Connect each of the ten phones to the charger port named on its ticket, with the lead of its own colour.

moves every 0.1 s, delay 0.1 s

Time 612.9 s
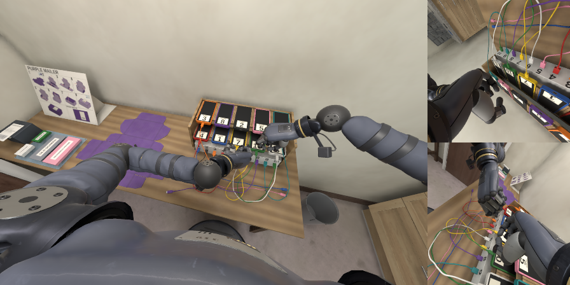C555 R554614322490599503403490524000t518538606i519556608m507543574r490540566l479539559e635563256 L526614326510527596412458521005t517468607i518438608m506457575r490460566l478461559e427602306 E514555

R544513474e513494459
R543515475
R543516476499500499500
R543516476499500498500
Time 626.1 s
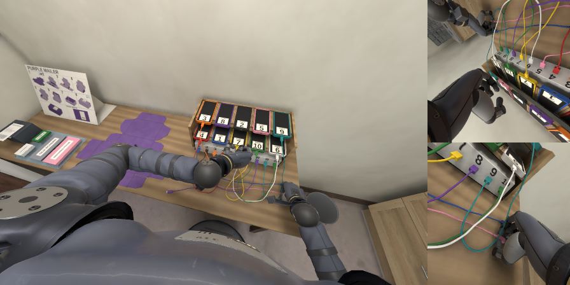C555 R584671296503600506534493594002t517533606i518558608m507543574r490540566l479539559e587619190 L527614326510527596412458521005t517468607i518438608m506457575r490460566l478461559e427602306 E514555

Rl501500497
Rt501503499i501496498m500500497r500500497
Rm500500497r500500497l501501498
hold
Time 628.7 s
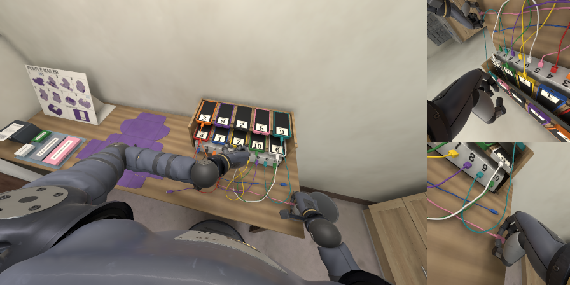C555 R589665281503600506531493595001t517534606i518557608m507544565r490542558l478541553e592608176 L524613326510527596412458521005t517468607i518438608m506457575r490460566l478461559e425601306 E514555

R465495465500482501500l500500499e513466475 L494499501
R461494473500481501500t503522486i505480485 L494499501
R459493484500480501500 L495499501
R457492493500481502500 L495500501
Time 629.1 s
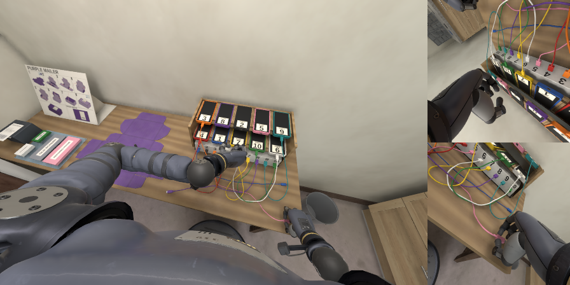C555 R575662266500600507507493599002t517534606i518557609m507545563r490543556l478542551e596595165 L522613326510527596412458521005t517468607i518438608m506457575r490460566l478461559e422600306 E514555

R456490500500481502500 L494500500
R457489503499480501500 L494499500
R464486507499480501500 L494499501
R471483510499481501500 L495499501
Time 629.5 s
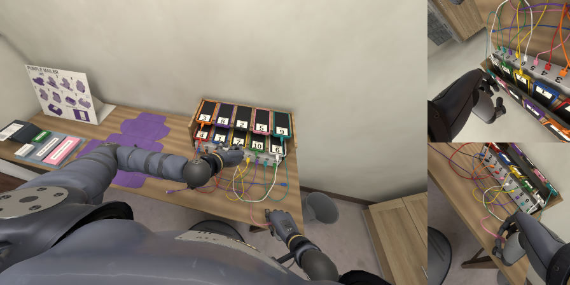C555 R559659265497600507482493598002t517534606i518557609m507545563r490543556l478542551e602596169 L520613327510527596412458521005t517468607i518438608m506457575r490460566l478461559e419599305 E514555

R478481513499481502500 L495500501
R483479515499480502500 L495500500
R488478517499480501500 L494499501
R491476520499481501500 L494499501e494494501
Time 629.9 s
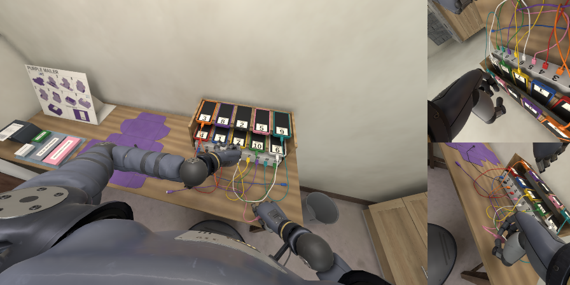C555 R546650269494600504452494588002t517534606i518557609m507545563r490543556l478542551e612601185 L517612327510527596412458521005t517468607i518438608m506457575r490460566l478461559e417598304 E514555

R494475523499481502500 L494499501
R497475526499480502500 L494499500
R500475532499480501500 L495499500
R503475537499481501500 L495499501
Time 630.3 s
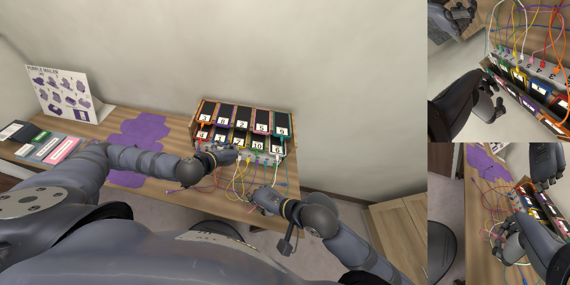C555 R543642277492600501432494573002t517534606i518557609m507545563r490543556l478542551e621602207 L515612327510527596412458521005t517468607i518438608m506457575r490460566l478461559e414596304 E514555

R507475543499482501500 L494499501
R509476547499482501500 L493499501
R510476549499483501500 L494499501
R511479549499484501500 L496499501
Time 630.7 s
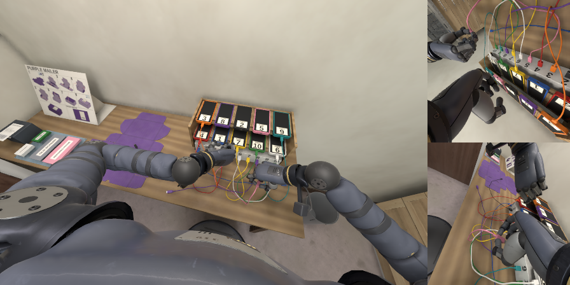C555 R546630296492600497413494548002t517534606i518557609m507545563r490543556l478542551e623601231 L512611327510527596412458521005t517468607i518438608m506457575r490460566l478461559e411595303 E514555

R511485549499486501500 L505501503
R511493548500488501500 L518503505
R511500547500491500500 L534505507
R512506545500494500500 L545506508
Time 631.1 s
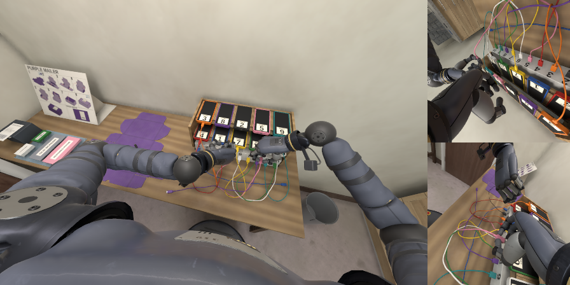C555 R550624317492599494404494529002t517534606i518557609m507545563r490543556l478542551e619599252 L515612329510527596412458521005t517468607i518438608m506457575r490460566l478461559e414596304 E514555

R511509541500496500500 L550507509
R510510537500497500500 L550508509501500500500
R508508531 L545510509
R506507525 L538512508500500500500e536503504
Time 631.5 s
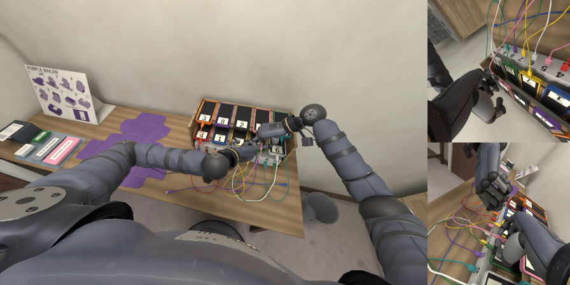C555 R554627334492599493403494522002t517534606i518557609m507545563r490543556l478542551e612597265 L534615333509526596412458520005t517468607i518438608m506457575r490460566l478461559e434602309 E514555

R504506520501500499500 L531513508
R504505517 L525514508
R503503510 L519514507
L514511505
